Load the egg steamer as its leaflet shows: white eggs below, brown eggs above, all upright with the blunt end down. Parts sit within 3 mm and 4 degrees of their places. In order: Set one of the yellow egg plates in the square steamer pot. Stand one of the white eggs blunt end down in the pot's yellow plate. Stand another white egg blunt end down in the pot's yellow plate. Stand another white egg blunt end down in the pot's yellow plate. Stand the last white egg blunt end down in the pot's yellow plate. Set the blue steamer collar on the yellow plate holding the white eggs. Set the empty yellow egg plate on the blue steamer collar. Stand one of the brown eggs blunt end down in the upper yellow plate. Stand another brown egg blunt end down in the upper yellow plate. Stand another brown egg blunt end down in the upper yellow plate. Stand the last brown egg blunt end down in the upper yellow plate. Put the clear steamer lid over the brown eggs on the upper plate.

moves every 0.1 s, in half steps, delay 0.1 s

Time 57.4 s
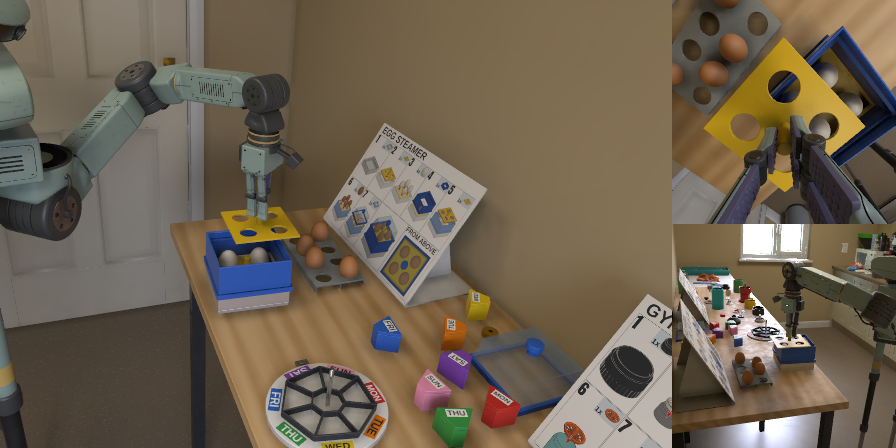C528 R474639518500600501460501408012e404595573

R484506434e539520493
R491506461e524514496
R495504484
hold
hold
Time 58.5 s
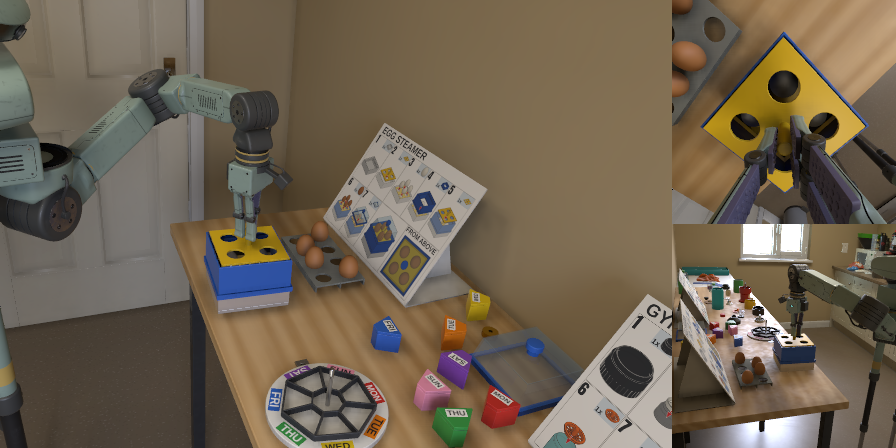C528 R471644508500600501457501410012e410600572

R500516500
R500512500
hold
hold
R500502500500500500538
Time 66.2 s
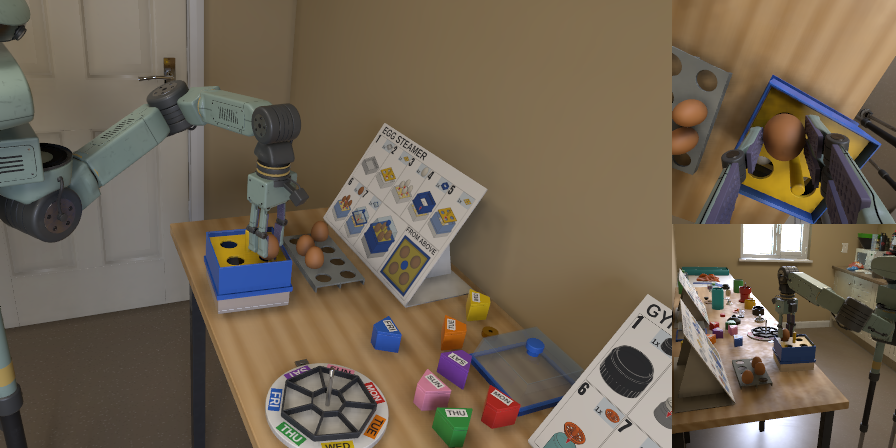C528 R482647504500600501435501424042e421603567

hold
hold
R500502500500500500508
hold
hold
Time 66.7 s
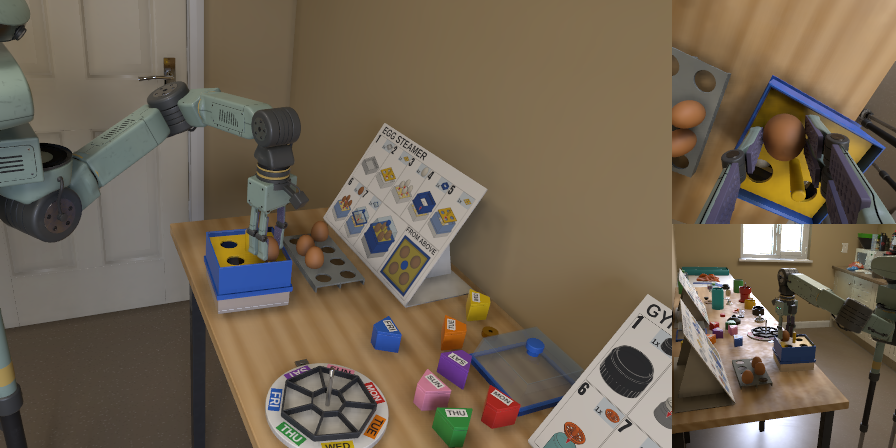C528 R482648504500600501435501424043e421604568

hold
R500490500
R500474500
R504452504
R509432509500502500500
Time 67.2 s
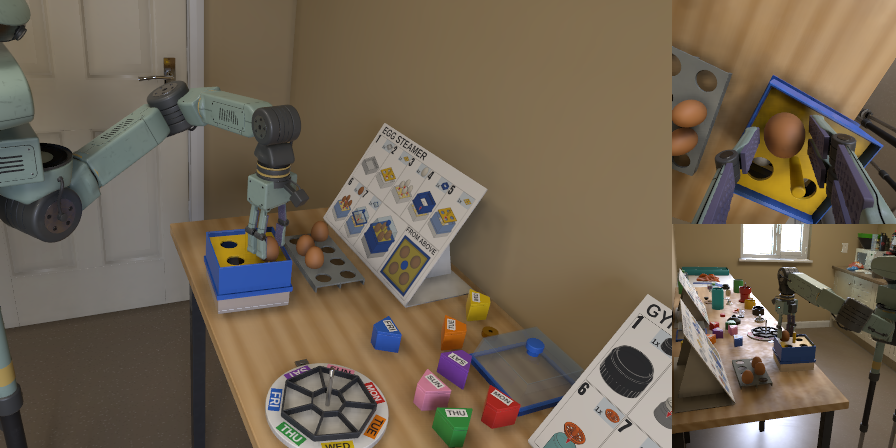C528 R482646504500600501435500424050e421603567

R524434528500510500500
R547454554500524500500
R566484576500532500500
R573508585500536500500
R565534578500536500500
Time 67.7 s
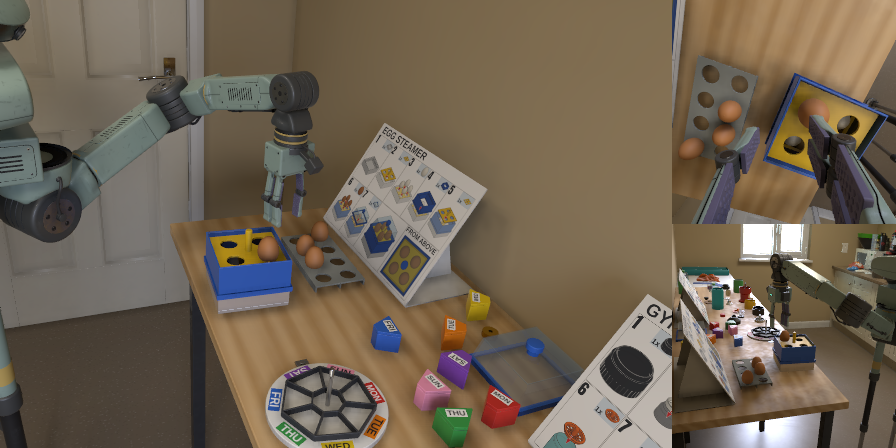C528 R493633516500600500423500436050e423602565

R560558569500536500500
R549576556500536498500e507536511
R538586543500534498500e499526512
R525576530502524498500
R516560519502514498500
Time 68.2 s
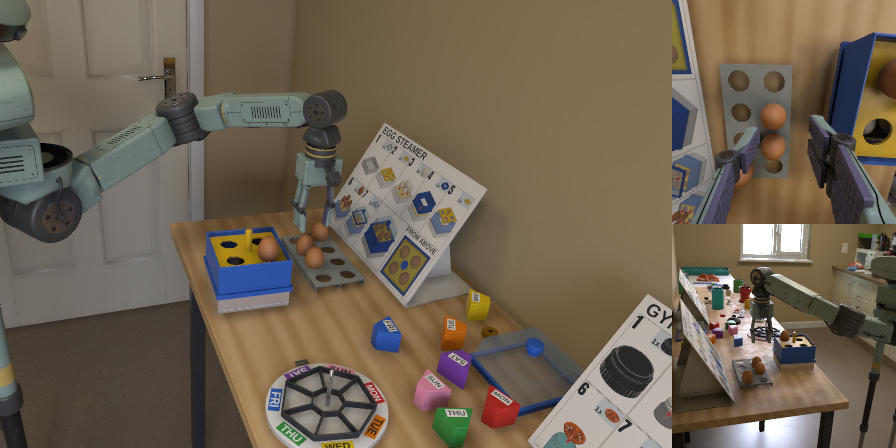C528 R504648530499600499408499461050e425609567

R507536509500506498500
R502516504
hold
hold
hold
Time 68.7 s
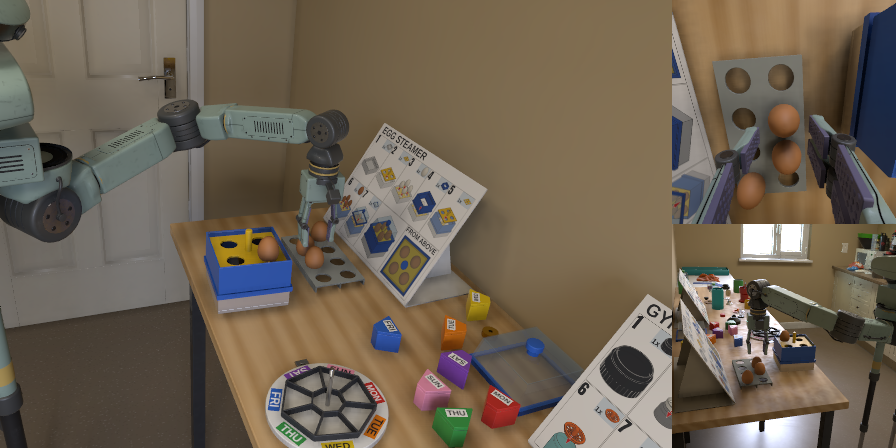C528 R507657533500600500406500467050e425613569

R500516500
R500534500
R500548500
R500548500
R500540500
R500526498
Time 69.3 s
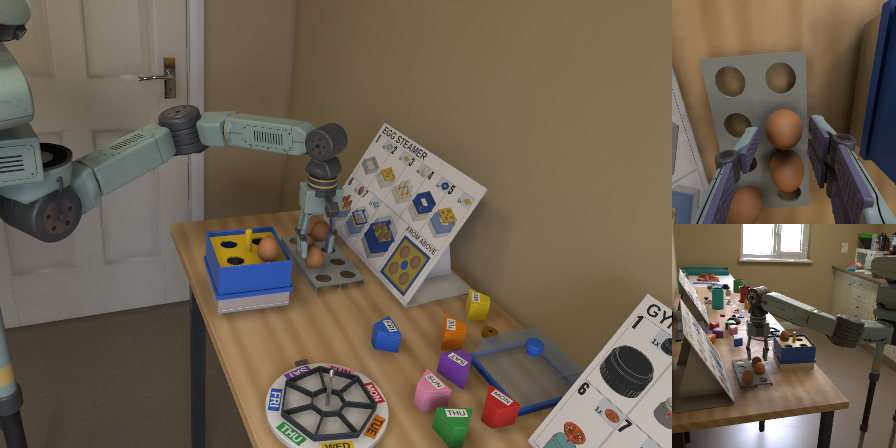C528 R507666533500600500406500467050e425618570

R500512500
R500504500
hold
hold
R500500500500500500490
hold
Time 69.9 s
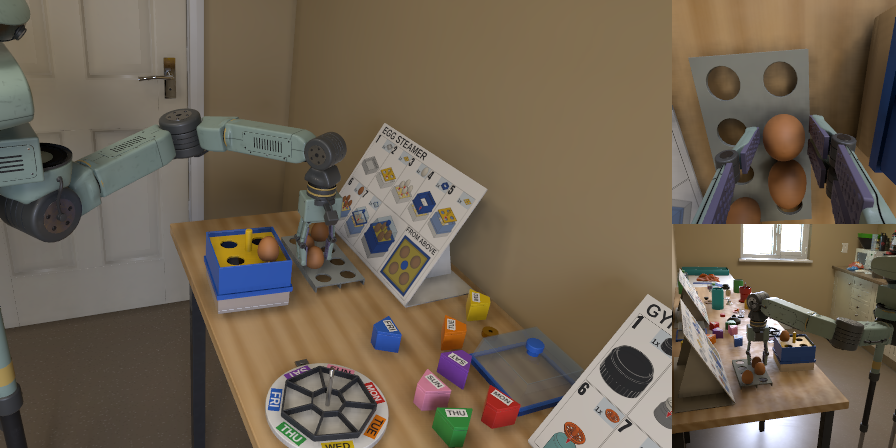C528 R507668533500600500406500467050e425619570

hold
hold
R500492500500500500497
R500476500
R500452500
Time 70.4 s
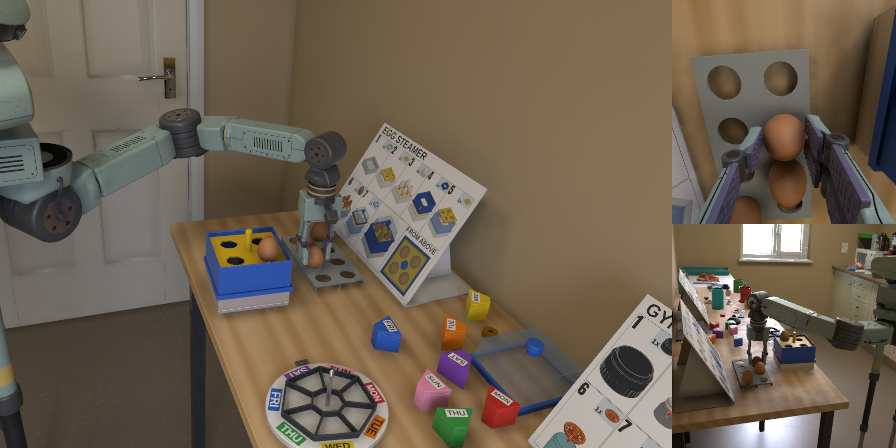C528 R507667533500600500406500467042e425618570

R500430500
R496410496
R491400491
R479402482
R463408469
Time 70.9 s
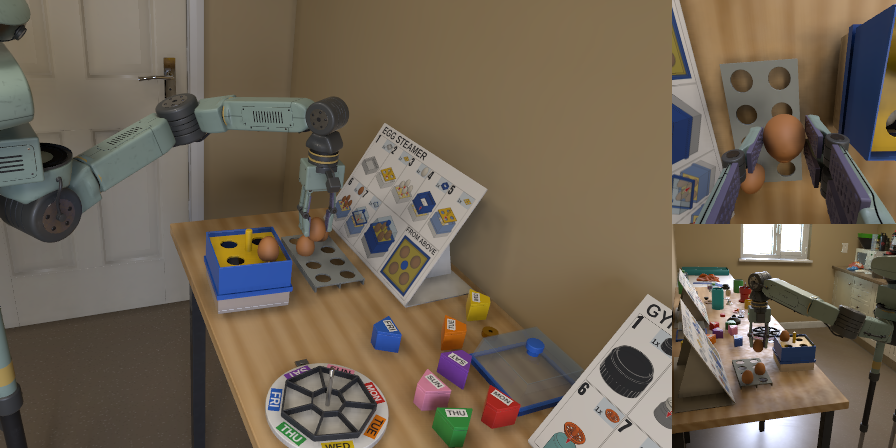C528 R505644531500600500406500467042e425607567

R448424455
R435440444
R427460437
R422474433
R420486433
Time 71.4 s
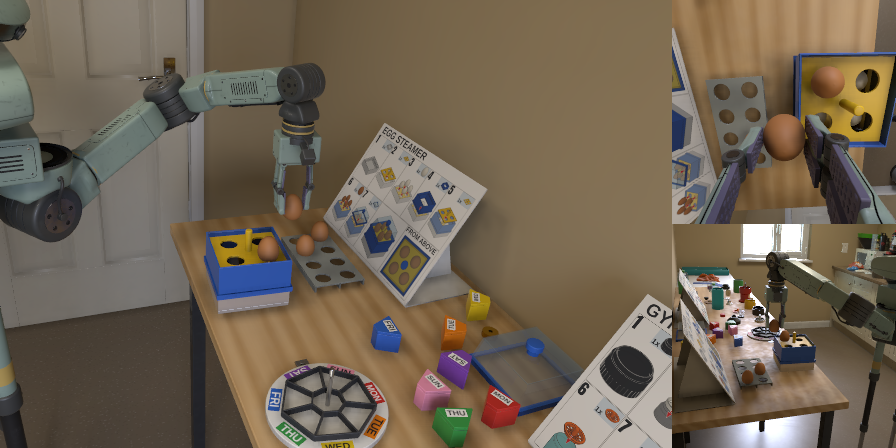C528 R488630517501600500406501467042e418598567

R420496431
R422506433
R427518437
R442526451
R461528466
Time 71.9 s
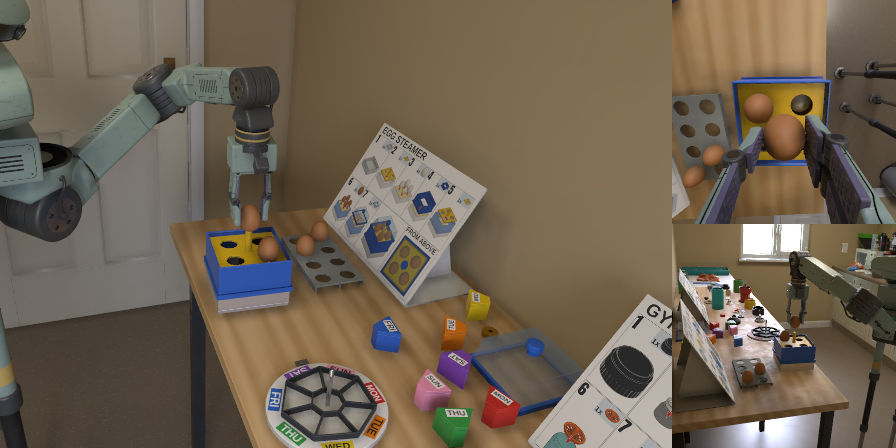C528 R469632500501600501406501467042e414595568

R479520482
R491512491
hold
hold
hold
R500512500
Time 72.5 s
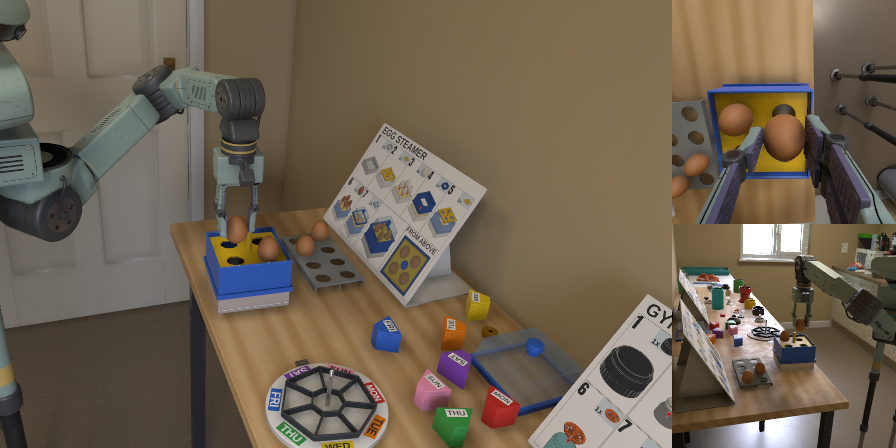C528 R467635498500600500406500467042e414596568

R500528500
R502542500
R502546500
R500542500
R498530500
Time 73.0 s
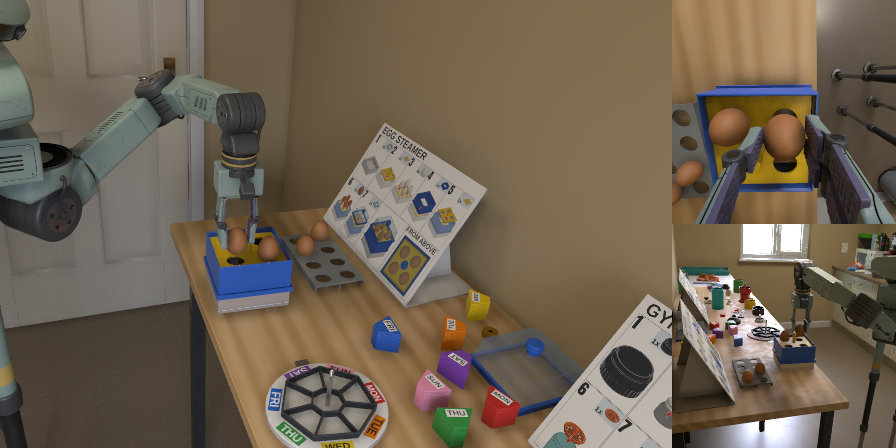C528 R467644498500600500406500467042e414600570

R500520500
R500516500
hold
hold
hold
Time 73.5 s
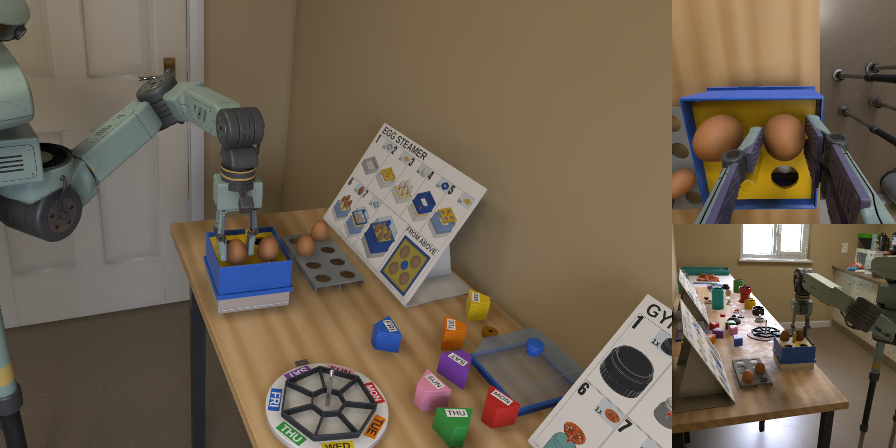C528 R467648498500600500406500467042e415601570

R500502500502500500508
hold
hold
hold
R500490500
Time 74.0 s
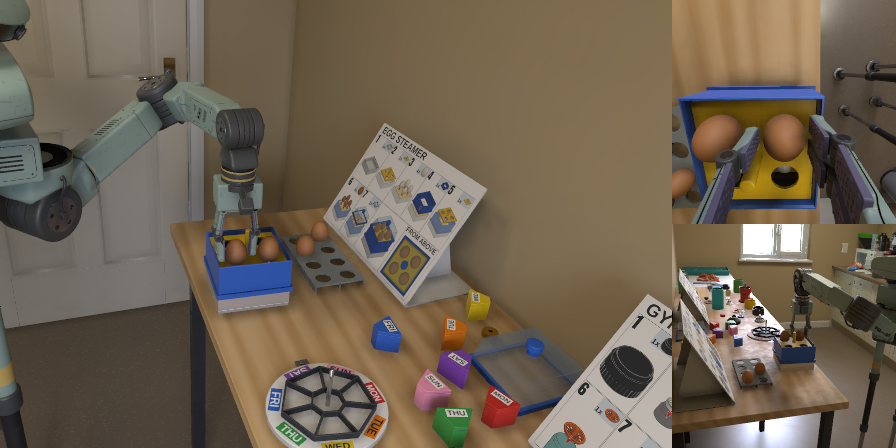C528 R467648498500600501406500467050e415601570

R500472500
R507450511
R518434526500502500500
R536438549
R554460573500504502500
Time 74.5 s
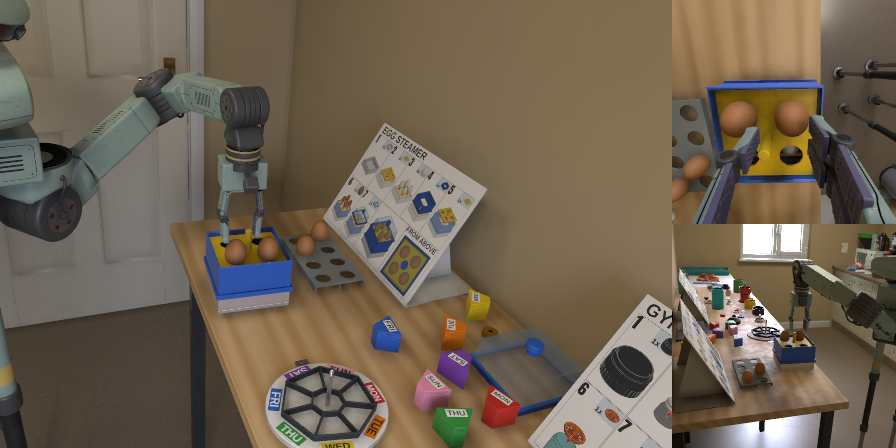C528 R470636503500600501405501467050e413597569

R566482590500504502500
R572496597500504500500
R570504594500504498500
R568514594500506498500
R566532590
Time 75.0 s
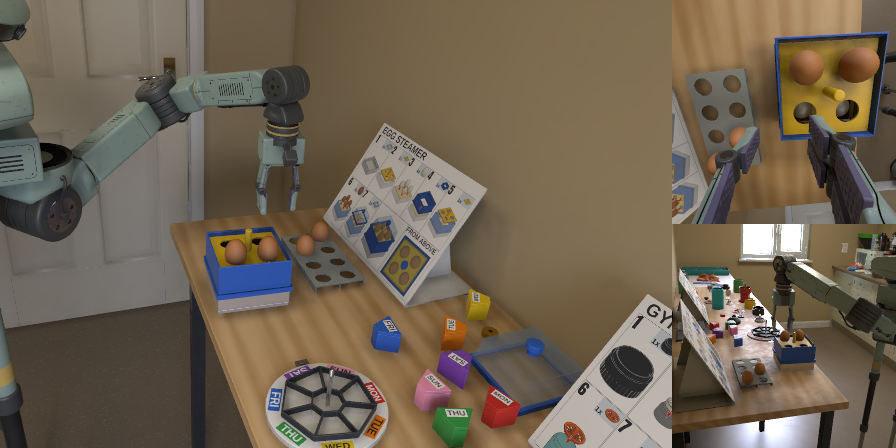C528 R487634527500600499404499471050e414603571

R563552584502504498500
R554570571502504498500
R543582556502506498500e505530508
R531580541e499514506
R520566526e497512506
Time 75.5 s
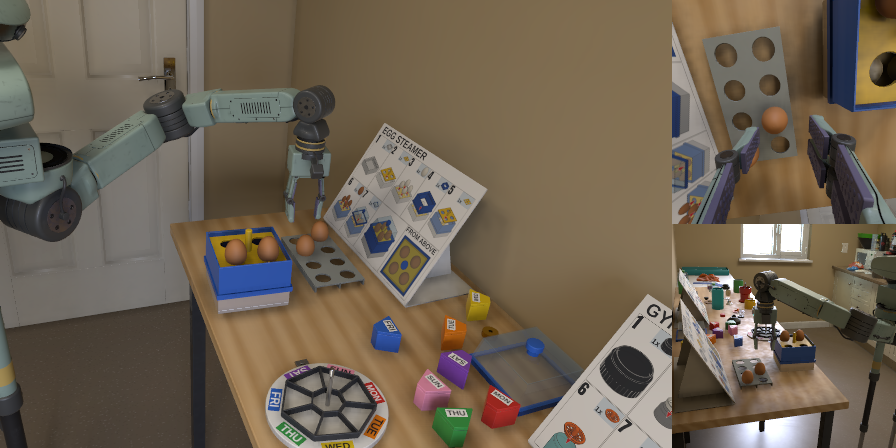C528 R500651544499600500403499475050e417610573

R511540513e500512504
R504518504
hold
hold
hold
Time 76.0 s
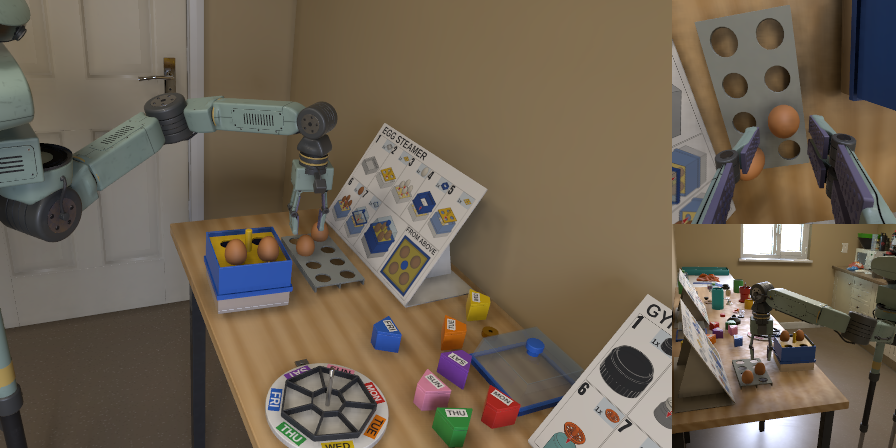C528 R501656546500600500403500475050e416612574

R500518502
R500536502
R500548502
R502546500
R500538500
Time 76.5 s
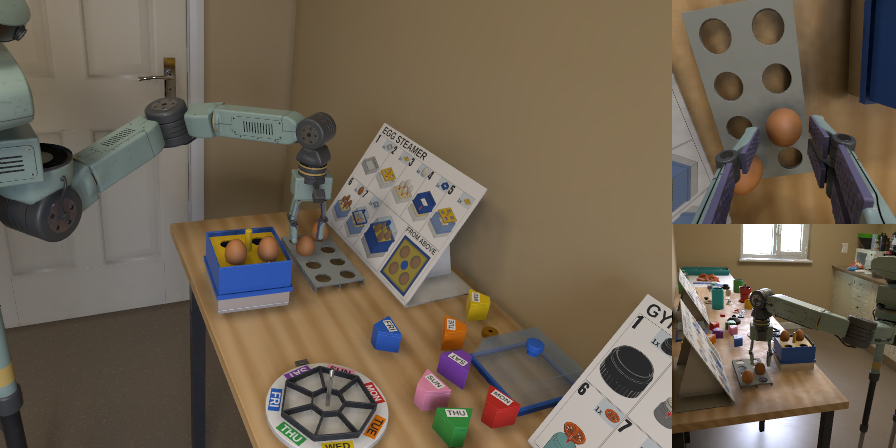C528 R501665546500600500403500475050e416616575

R500528500
R500514500
hold
hold
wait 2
R500500500500500500490
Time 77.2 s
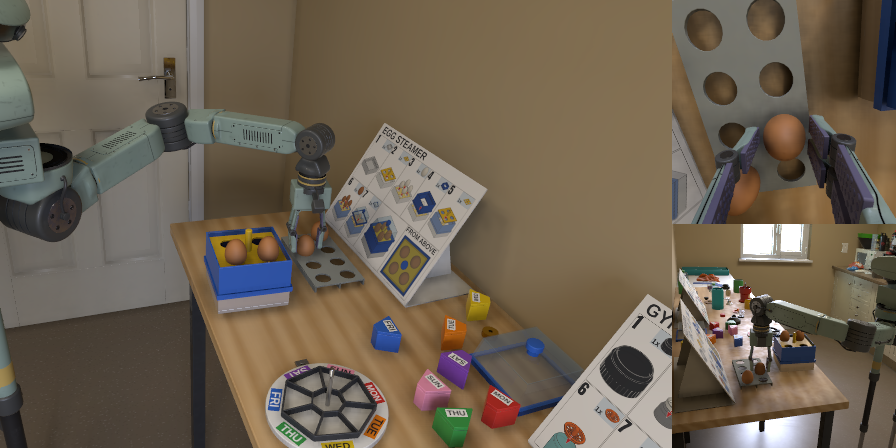C528 R501668546500600500403500475050e416618576

hold
hold
hold
R500492500
R500476500500500500497
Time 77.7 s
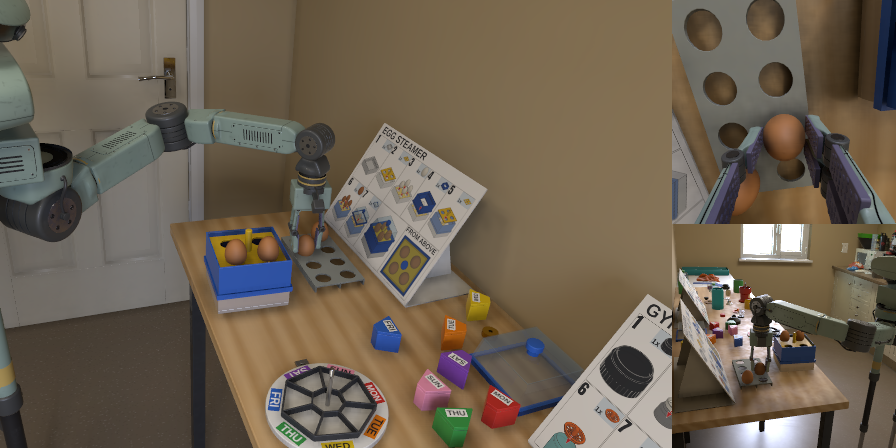C528 R501668546500600500403500475042e416617575

R500452500
R500428500
R496408496
R489400487
R474404474
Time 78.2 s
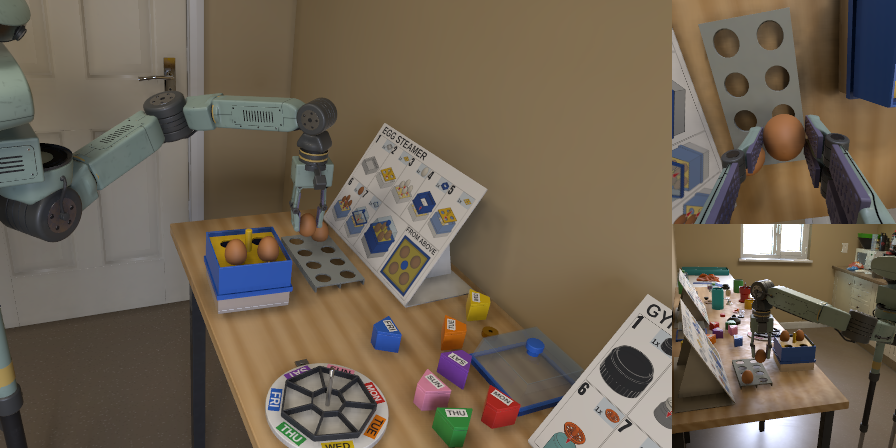C528 R500652545500600500403500475042e416611573

R458418456
R443438441
R432464430
R428482425
R432494430
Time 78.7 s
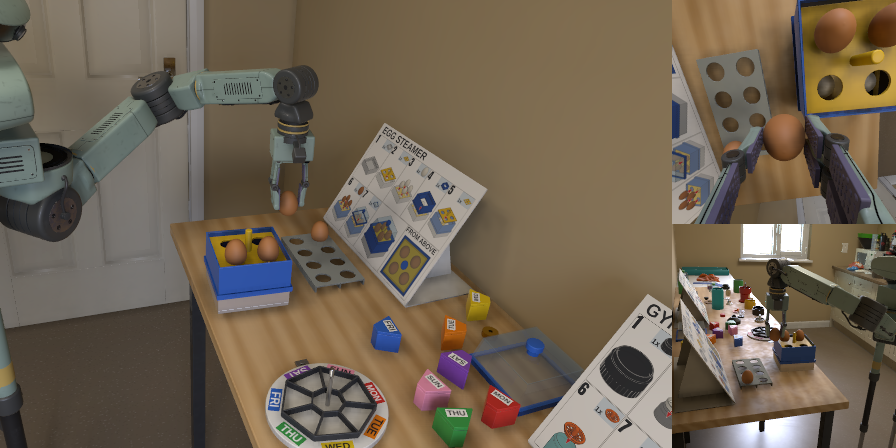C528 R486635530501600501403501475042e410599572

R443500439
R458502454
R474502472
hold
hold
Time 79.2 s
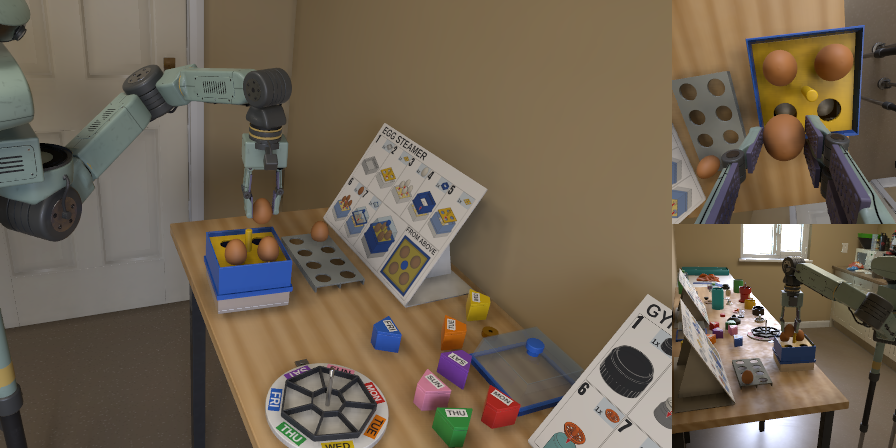C528 R476635519501600501403501475042e407597572

R500500500
hold
R500506498
R500520500
R500534500
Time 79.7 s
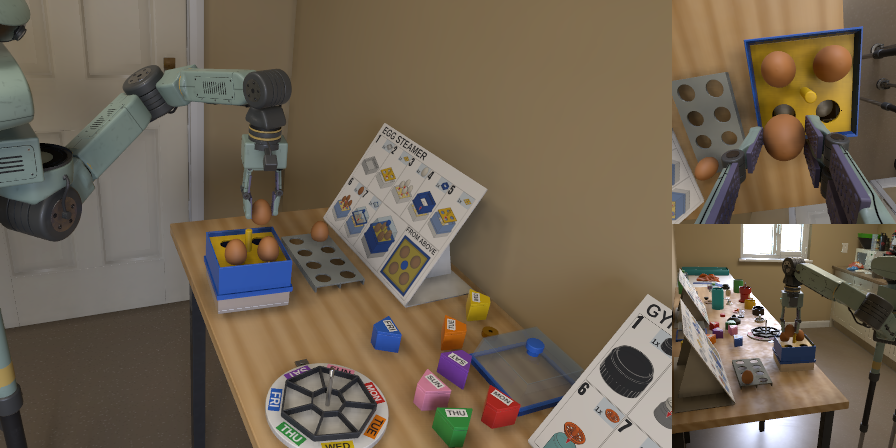C528 R476637519500600500403500475042e407598573

R500546502
R500546500
R500536500
R500524500
R500518500
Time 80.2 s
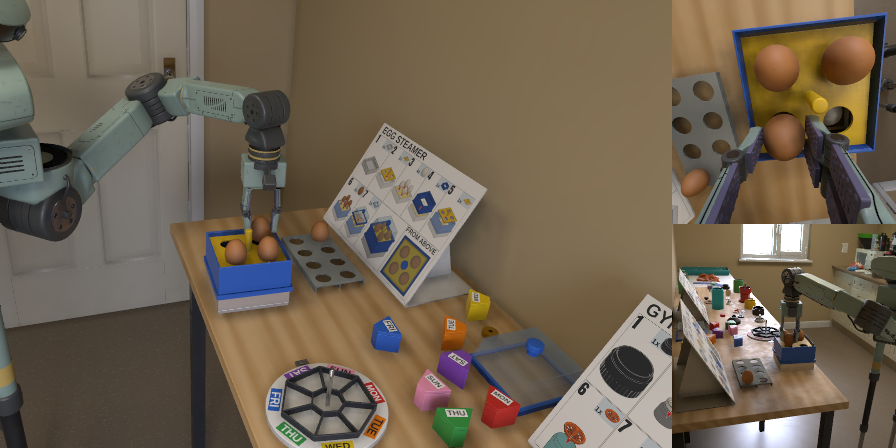C528 R476647519500600500403500475042e407603575

R500512500
hold
hold
R500502500500500500508
hold
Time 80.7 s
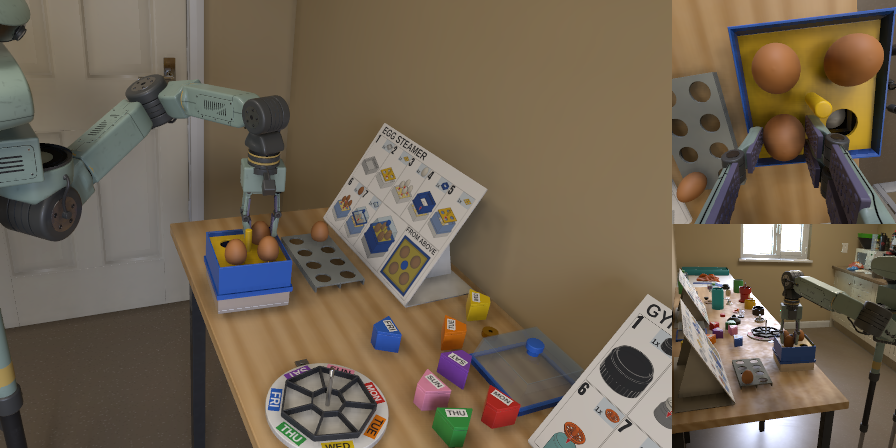C528 R476648519500600500403500475042e407603575

hold
hold
R500496500
R500482500
R502464502
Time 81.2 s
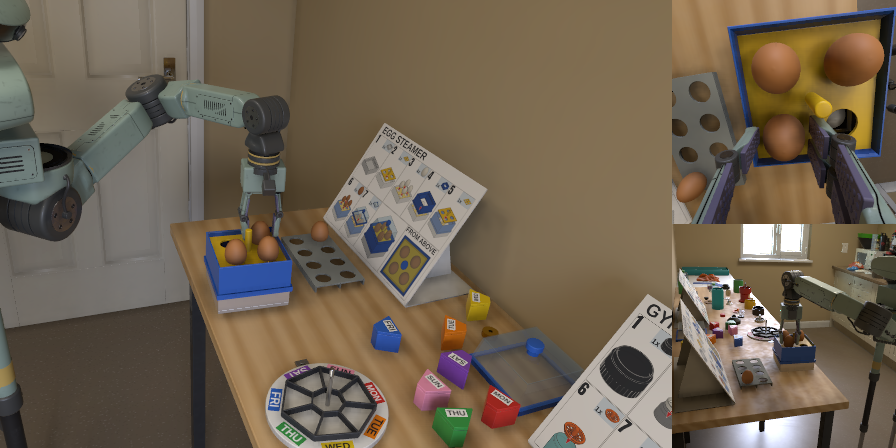C528 R476648519500600500403500475050e407603575

R513442515
R525434532
R543446560
R558470577
R568488590
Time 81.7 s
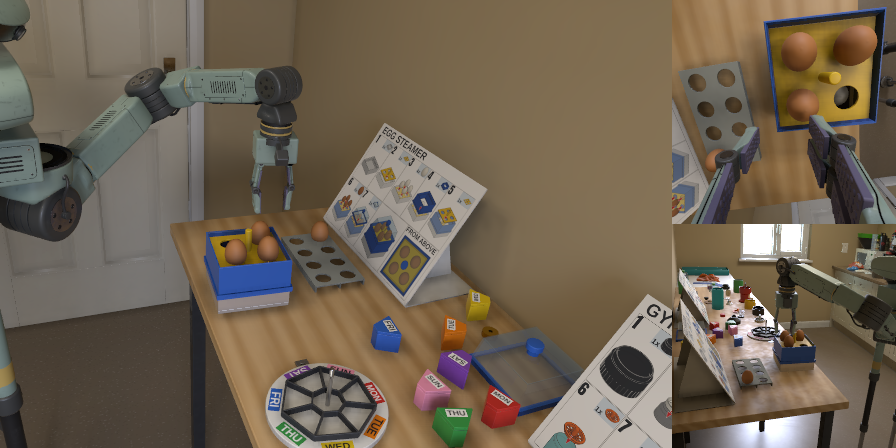C528 R484634530500600500403500475050e409599572

R570500592
R568512592
R567526588
R563546584
R556564575
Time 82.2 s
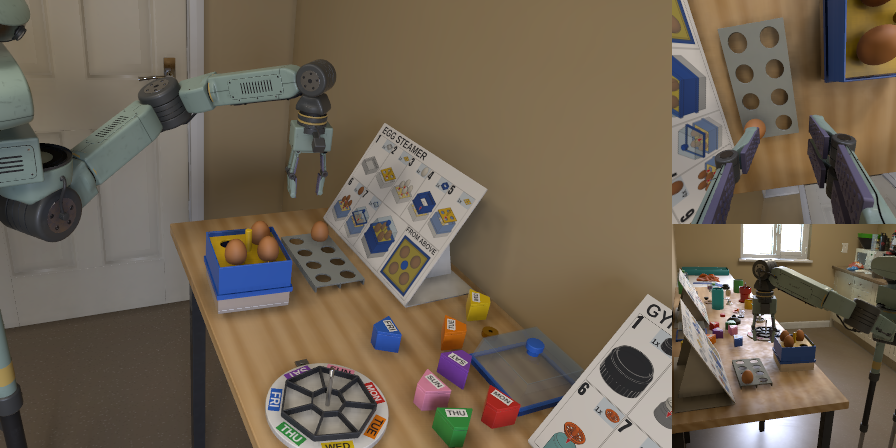C528 R501638553499600499403499475050e417604571

R547576560
R536582547
R525572530
R514550519
R505526508
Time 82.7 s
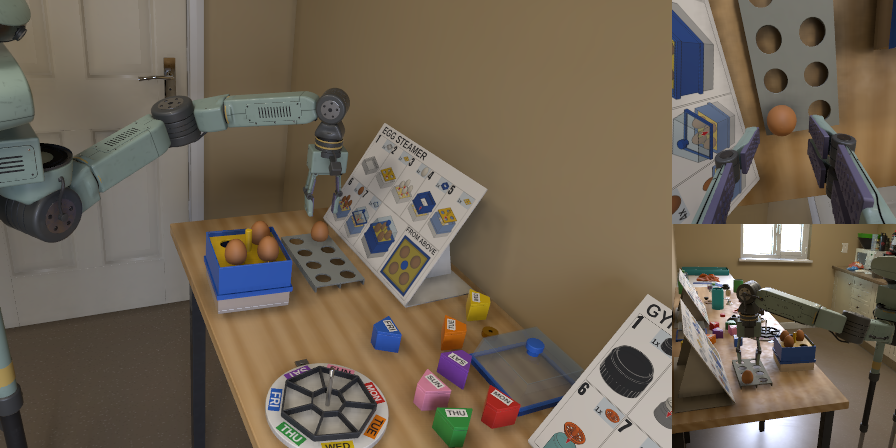C528 R509654564500600500403500475050e421612571

hold
R500502500500500500500
hold
hold
R500518500
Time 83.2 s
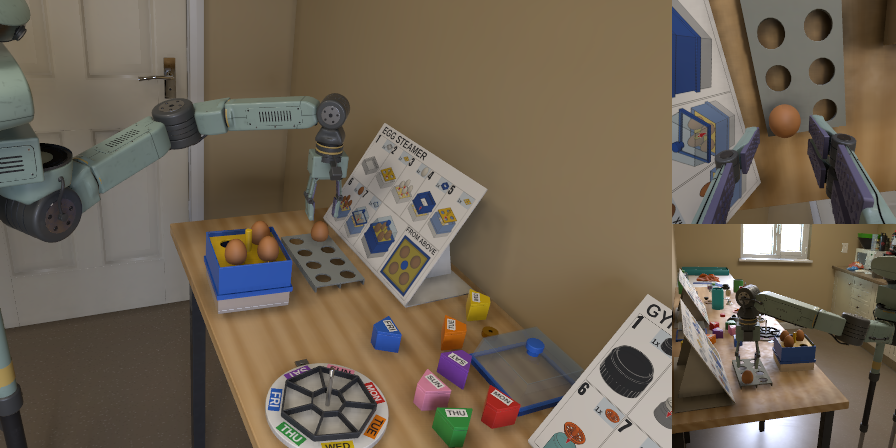C528 R509657565500600500403500475050e421614572

R498534500
R498548500
R500548500
R500540500
R500526500
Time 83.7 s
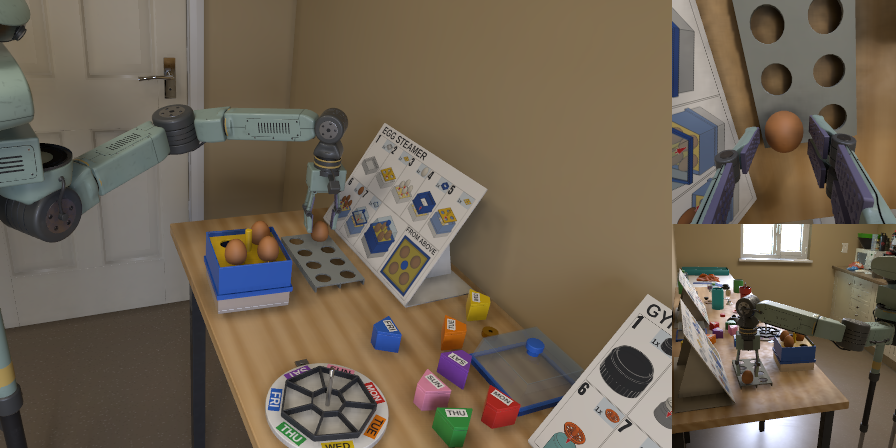C528 R509667565500600500403500475050e420619573

R500512500
hold
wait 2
R500500500500500500490
hold
hold
